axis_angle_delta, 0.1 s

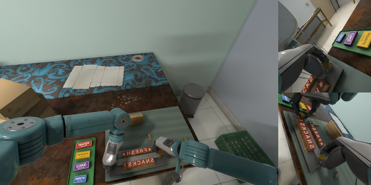R 325 -153 797, 0 0 -100, 87 49 0, 18, tips 15 30 124, 24 63 125, 6 63 125. L 327 68 796, 0 0 -100, 92 -40 0, 17, tips 9 -31 123, 24 -62 125, 8 -64 125. Base. Camera 129 -14 1422, 69 -12 -72, -18 -98 0

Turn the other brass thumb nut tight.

right position: 0.0 0.0 -0.1; rotation: -0.17 0.28 0.94 0.1; gripper: 0.4; thumb: 0.1 1.9 -0.6; index: -0.2 -0.9 -0.3; middle: 0.0 -0.8 -0.3
left position: 0.0 0.0 0.0; gripper: 0.2; thumb: 0.0 -2.6 -1.0; index: -0.3 1.2 -0.4; middle: -0.2 1.3 -0.5
